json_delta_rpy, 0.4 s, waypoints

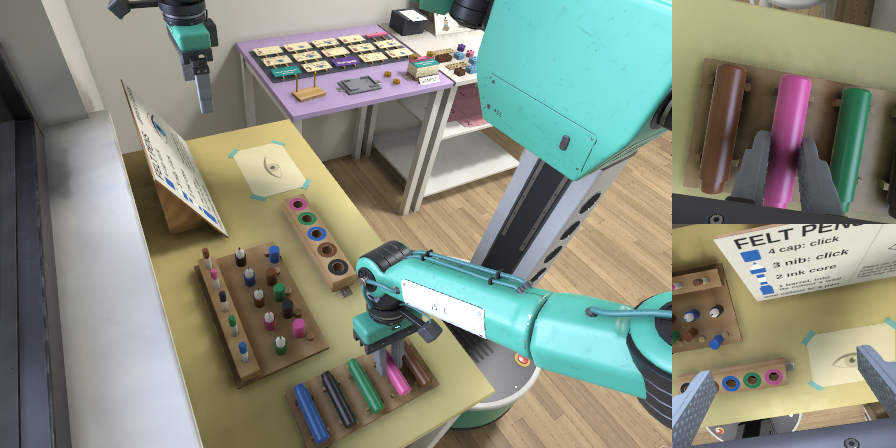R 635 -355 343, 0 0 -100, -8 -100 0, 110. L 513 148 36, 2 34 -94, 100 -8 0, 22. Base. Camera 812 344 733, -41 -55 -72, -85 53 8

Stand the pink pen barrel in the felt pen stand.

{"right": {"position": {"x": -0.3, "y": 0.3, "z": 0.2}, "rotation": {"roll": -0.1, "pitch": 0.0, "yaw": 0.1}}, "left": {"position": {"x": -3.4, "y": -52.1, "z": 40.0}, "rotation": {"roll": -12.7, "pitch": -2.0, "yaw": 3.4}, "grip": 0.00}, "base": {"forward": -0.5, "left": 0.0, "turn_left": 0.0}}
